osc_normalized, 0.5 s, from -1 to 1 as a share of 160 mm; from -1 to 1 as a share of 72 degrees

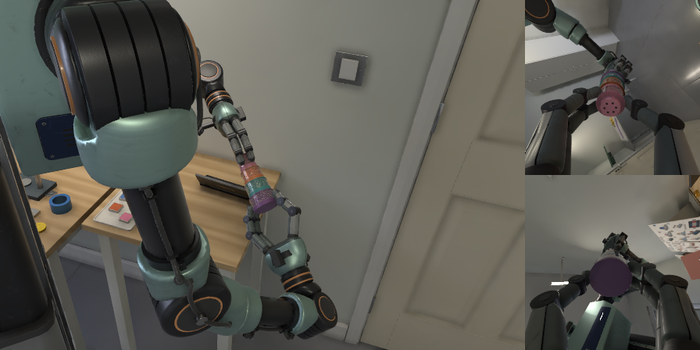R 360 -10 236, 1 90 43, -57 36 -74, 47, tips 0 -36 145, 12 28 146, -12 28 146. L 360 89 285, 0 -90 -43, 30 41 -86, 28, tips 0 22 144, 12 -23 146, -12 -23 146. Base. Camera 4 -591 804, 41 70 -58, 88 -46 7

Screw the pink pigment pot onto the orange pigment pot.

[-0.008, 0.002, 0.008, 0.003, 0.451, 0.220, 0.50, 0.000, 0.000, 0.000, 0.000, 0.000, 0.000, 0.000, 0.000, 0.000, 0.011, -0.004, 0.002, -0.005, -0.449, -0.219, 0.79, 0.000, 0.000, 0.000, 0.000, 0.000, 0.000, 0.000, 0.006, -0.006, 0.000, 0.000, 0.000]
